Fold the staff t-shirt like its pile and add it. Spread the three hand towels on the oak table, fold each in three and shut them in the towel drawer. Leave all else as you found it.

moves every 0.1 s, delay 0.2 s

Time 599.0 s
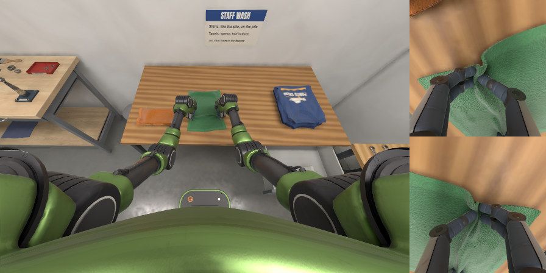C563 R525705398501600498546497411004t500490643i512511645m488511645e546637299 L474705395498600498541502591003t500509643i512489645m488489645e453639296 E500563

Rt500515492i500487495m500485494 Lt500482491i500515494m500515494
Lt500482491
Ri500487494
Rt500516492m500485493 Lt500482490i500515493m500515494
R499501499
hold
Rt500516491i500487494
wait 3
R500500499t500513493i500489495m500487494
Rt500512495i500491496m500488495
Rt500507497i500494498m500492497
R501500499t500497501i500503500m500501500
Rt500490503i500508502m500506501
Rt500488504i500509502m500507502
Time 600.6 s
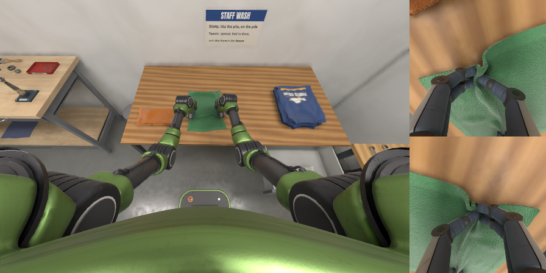C563 R524705398501600497546497411000t500494642i512507645m488509645e545637299 L474705395498600498541502591001t500508643i512490645m488490645e453639296 E500563

Rt500488503i500509502m500508501
Rt500488502i500509501m500509501
Rt500489502i500508501m500508501
Rt500489502i500509501m500509501
Rt500490502i500508501m500507501
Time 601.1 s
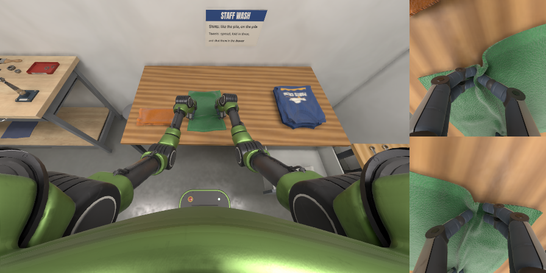C563 R525705399501600498546497411020t500481645i512518646m488518646e546637299 L474705395498600498541502591001t500508643i512490645m488490645e453639296 E500563

R501502498t500489501i500509500m500509500
hold
Rt500490500i500507500m500507500
R501502499t500492500i500505500m500505500
Rt500490500i500506500m500506500
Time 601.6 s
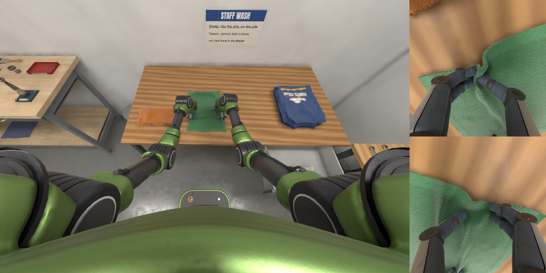C563 R525705398501600498546498411041t500471646i512529647m488529647e546637299 L474705396498600498541502591001t500508643i512490645m488490645e453639296 E500563

R501502499
Rt500502500i500498500m500499500
Rt500512498i500491499m500491499
Rt500521495i500484497m500484497
Rt500524492i500481495m500481495
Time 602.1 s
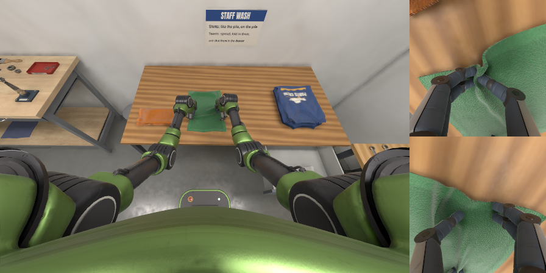C563 R525705399501600498546498411049t500466645i512532647m488532647e546637299 L474705396498600498541502591001t500508643i512490645m488490645e453638296 E500563

Rt500515495i500487497m500487497
R501499499t500502500i500498500m500498500
Rt500486505i500511503m500510503
Rt500478506i500517503m500517503
Rt500481505i500515503m500515503
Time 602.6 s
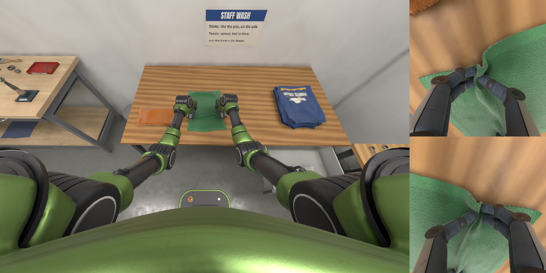C563 R525705398501600497546497411011t500488640i512516643m488516643e546637299 L474705395498600498541502591001t500508643i512490645m488490645e453639295 E500563

Rt500485503i500511502m500512502
Rt500489502i500508501m500508501
Rt500492501m500506500
hold
Rt500495500
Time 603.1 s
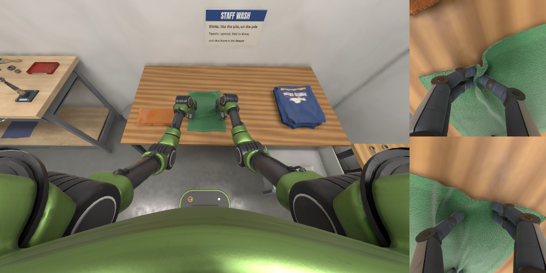C563 R525705398501600498546497411051t500466646i512534647m488534647e546637299 L474705395498600498541502591001t500508643i512490645m488490645e453639296 E500563

Rt500502500i500498500m500498500
Rt500509498i500494499m500493499
Rt500514497i500489498m500489498
Rt500515497i500489498m500488498
Rt500508499m500492499
Ri500496500m500496500
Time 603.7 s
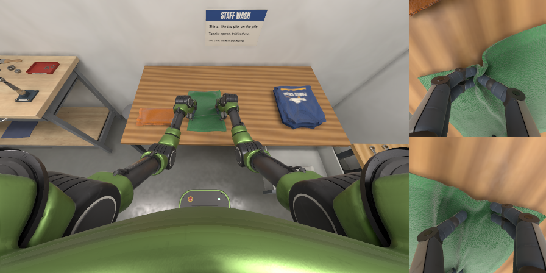C563 R525705398501600498546497411036t500475644i512528646m488528645e546637299 L474705395498600498541502591001t500508643i512490645m488490645e453638296 E500563

Rm500498501
Rt500499501i500499501
Ri500500501
R499499500t500496502i500502501m500502501
R497499501501500500500t500491502i500507501m500506501
R497500501t500487502i500510501m500510501
R498502500t500488501i500510500m500509500
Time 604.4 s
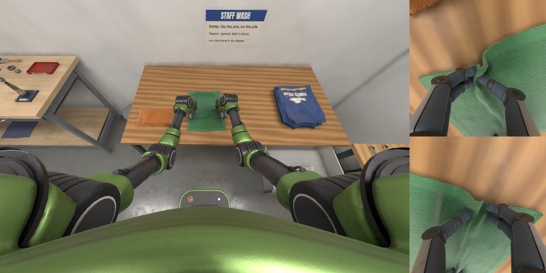C563 R525705398501600497546497411029t500478644i512523646m488524646e546637299 L474705395498600498541502591001t500508643i512490645m488490645e453639296 E500563

Rt500490500i500508500m500508500
Rt500492500i500506500m500506500
hold
Rt500499500i500499500m500499500
Rt500506500i500495500m500495500
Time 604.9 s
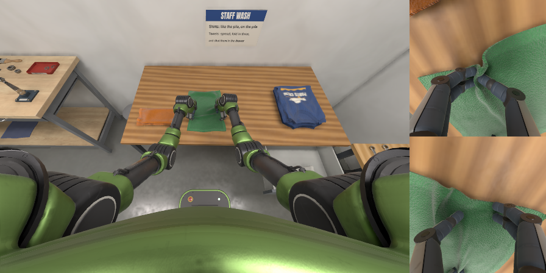C563 R525705399501600498546498411053t500465645i512535646m488535646e546637299 L474705395498600498541502591001t500508643i512490645m488490645e453638296 E500563

Rt500515497i500488498m500488498
Rt500523494i500483496m500482496
Ri500485497m500485497
Rt500509499i500491499m500491499
Rt500501502i500497501m500497501
Rt500496503i500502502m500501502
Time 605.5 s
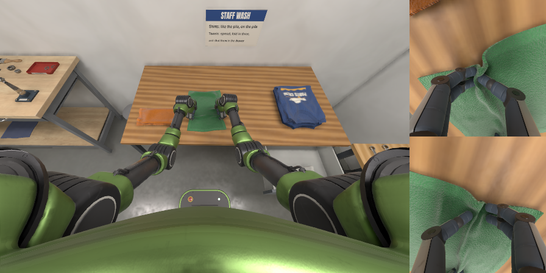C563 R525706399501600498546498411017t500485640i512519643m488519643e546637299 L474705395498600498541502591001t500508643i512490645m488490645e453639296 E500563

Rt500490503i500507502m500506502
Rt500486503i500510502m500510502
Rt500487503i500510502m500510502
Rt500490503i500509502m500509502
Rt500492502i500507501m500507501
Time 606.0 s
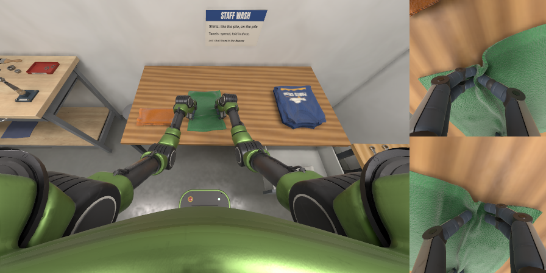C563 R525705399501600498546498411025t500479643i512521645m488521645e546637299 L474705395498600498541502591001t500508643i512490645m488490645e453639296 E500563

Ri500505501m500506501
Rt500498500i500500501m500501500
Rt500505499i500496499m500496499
R499502499t500512497i500490498m500490498
Rt500519494i500485496m500485496
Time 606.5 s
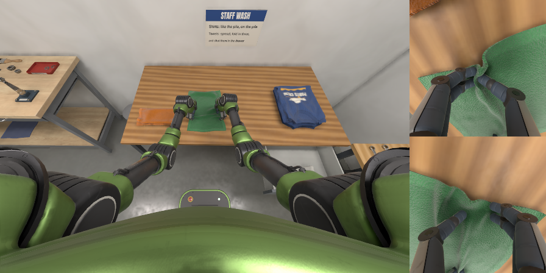C563 R525705399501600499546498411041t500471645i512529647m488529647e546637299 L474705396498600498541502591001t500508643i512490645m488490645e453638296 E500563

hold
Rt500506499i500494499m500493499
Rt500499502i500499501m500499501
Rt500497503
Rt500494503i500504502m500503502
Rt500490503i500507502m500507502
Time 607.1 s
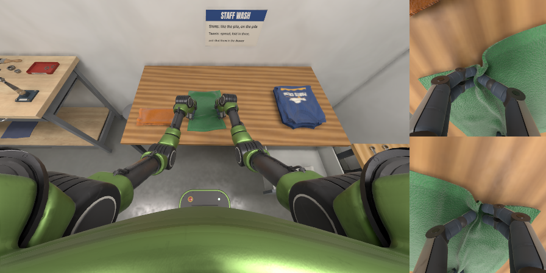C563 R524705399501600498546498411011t500487642i512515644m488515644e545637299 L474705395498600498541502591001t500508643i512490645m488490645e453639296 E500563

Rt500489503i500508502m500508502
Rt500490502i500507501m500508502
R500501498t500492501i500506501
Rt500496501i500502501m500502501
Rt500502500i500499500m500499500
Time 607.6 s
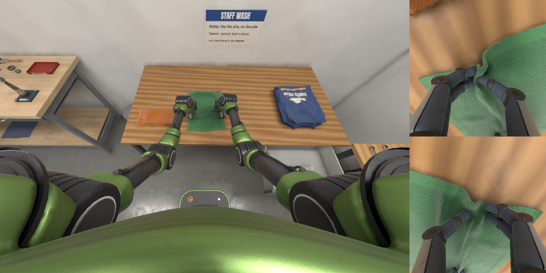C563 R524705399501600498546498411028t500477645i512523646m488523646e545637299 L474705395498600498541502591001t500508643i512490645m488490645e453639296 E500563

Rt500509498i500493498m500494498
Rt500515495i500489497m500489497
Rt500520492i500484495m500485495
Rt500515494i500487496m500487496
Ri500491498m500491498
Rt500503501i500496500m500495500
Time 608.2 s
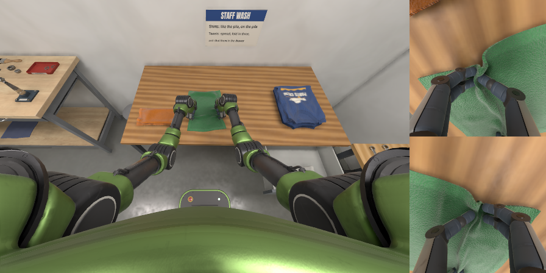C563 R524705399501600498546498411007t500490641i512514644m488514644e545637299 L474705395498600498541502591001t500508643i512490645m488490645e453639296 E500563

Ri500497500
Rt500503501
R499500499t500504499i500495499m500494498
Rt500503500m500495499
Rt500507497i500492497m500491497
Rt500508497i500492497
Rt500514493i500487495m500486494
Rt500515492i500486494m500486494
Rt500515492i500486494m500485494
Ri500486494
Rm500485493
Rt500516491i500485493m500485493
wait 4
R500496499501500500500 L500496499501500499500
R500491498502500501500 L500491499502501499500
R500485496 L500484497503501499500
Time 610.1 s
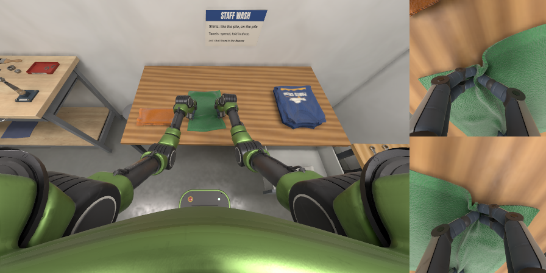C563 R524705399501600498546498411000t500494642i512508645m488509645e545637299 L474705395498600498541502591001t500508643i512490645m488490645e453639296 E500563

R500480494503500501500 L499479496503502499500
R500476492 L499476494503502499500
R500476491502500500500 L499476493
R500477489502500500500 L500477491502501500500
R500478489 L500478491502501500500
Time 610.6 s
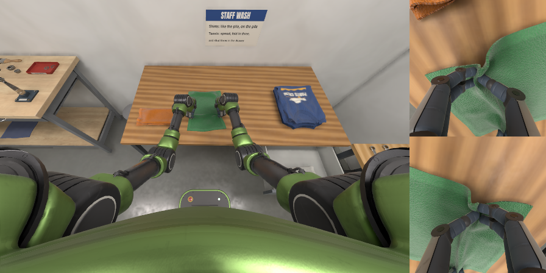C563 R524700397500600501546501411000t500494642i512508644m488508645e546640295 L474699394500600501543499590001t500508643i512490645m488490645e452641292 E500563

R500482488 L500481491
R500485490 L500485491501501500500
R500491493 L500490494
R500495496
hold
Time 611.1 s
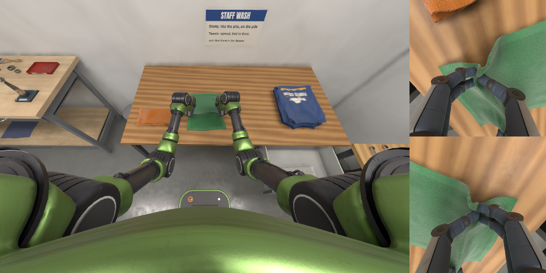C563 R524692394500600503546503411000t500494642i512508644m488508645e546642290 L474692392500600504544497590001t500508643i512490645m488490645e451643288 E500563

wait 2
L500499499
hold
R500495497501500500500 L500495497
R500491494501499500500 L500491495500501500500
R500485491 L500485491
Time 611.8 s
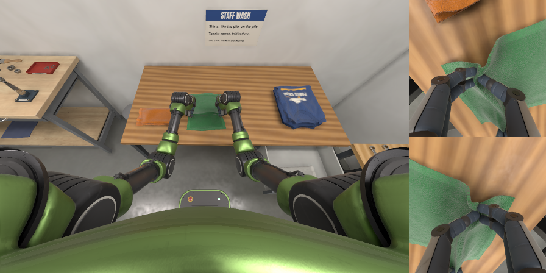C563 R524690392500600503546502411000t500494642i512508644m488508645e547643290 L474690391500600504544496590001t500508643i512490645m488490645e451643287 E500563

R500481488501499500500 L500481489501501500500
R500477485501499500500 L499476486501501500500
R501473482501498500500 L499472483501502500500
R501469479501498500500 L499469479501502501500
R501466476501498500500 L499466476501503501500
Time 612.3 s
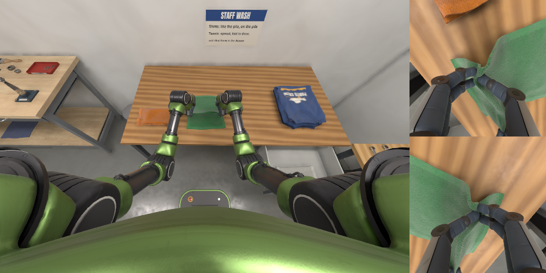C563 R524684389500600505547504412000t500494642i512508644m488508645e547644287 L474683387500600505546496589001t500508643i512490645m488490645e451644285 E500563

R500464473501498500500 L499464474502503500500
R500464470501498500500 L499464472
R500464468501498500500 L500464470502502500500
R500465467502498499500 L500465468501502500500
R500465466502497499500 L500465467502503501500
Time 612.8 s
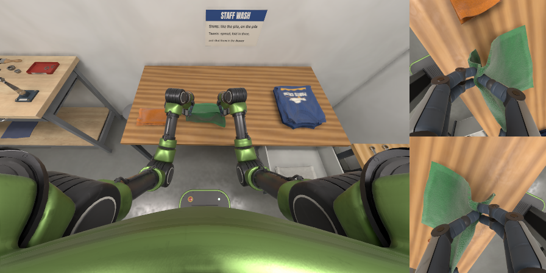C563 R524670378500600507550506413000t500494642i512508644m488508645e548647281 L474669377500600507549493587001t500508643i512490645m488490645e450647279 E500563

R500466465502497499500 L500465465
R500466464502497500500 L500467464502502500500i500515493
R500468463 L500468463502502500500
R500470461501498500500 L499471461502503500500
R500473460502498500500 L499473460
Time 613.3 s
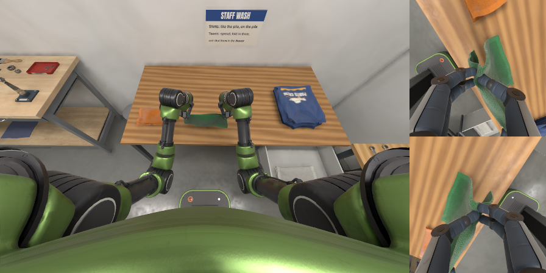C563 R525655365500599510553508416000t500494642i512508644m488508645e548649274 L474655364500599511551491585001t500508643i512491645m488491645e450649273 E500563

R500476458501498500500 L499476459501503500500
R500477457501497499500 L500478457
R500480455500497499500 L500481456500503501500
R500483455499497499500 L500484455
R500492454498497500500 L500492455498503501500
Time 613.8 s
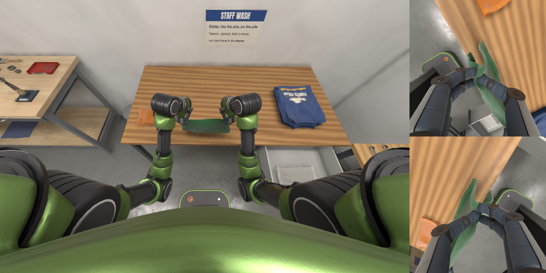C563 R525645348500599513556510418000t500494642i512508644m488508645e549651267 L474645347500599513554489583001t500508643i512491645m488491645e449651266 E500563

R500501456496497500500 L500501456496503500500
R500511463495498500500 L500512463495503500500
R500518472495499500500 L500519472495502500500
R500522482496499500500 L500523483496501500500
R500524490497499500500 L499523490497500500500
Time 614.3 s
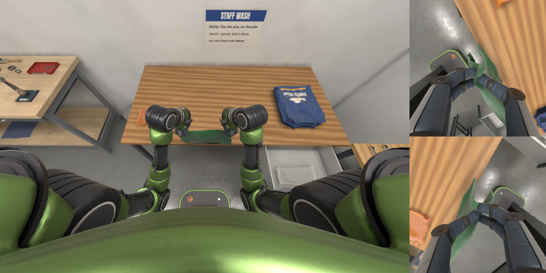C563 R525644331500600509559507419000t500494642i512508644m488508645e551653258 L474644330500600510558492581001t500508643i512491645m488491645e447653256 E500563

R500522495 L499522495498500500500
R500519497499500500500 L500518497
R500513498 L500512498
R500506498
hold
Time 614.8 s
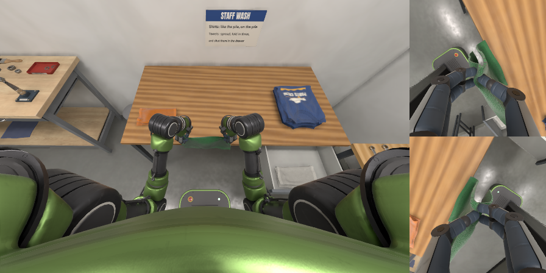C563 R525653328500600505559504420000t500494642i512508644m488508645e554654248 L474653327500600506558495581001t500508643i512491645m488490645e444654247 E500563

L500501499
hold
hold
hold
hold
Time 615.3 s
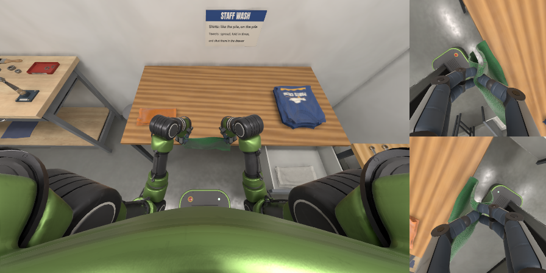C563 R525654328500600505559504420000t500494642i512508644m488508645e554654247 L474654327500600506558495581001t500508643i512491645m488490645e444654246 E500563

hold
hold
hold
hold
hold
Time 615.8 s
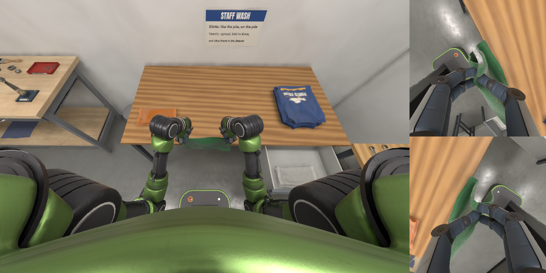C563 R525654327500600505559504420000t500494642i512508644m488508645e554654247 L474654327500600506558495581001t500508643i512491645m488490645e444654246 E500563

hold
hold
hold
B493500500
B480500500
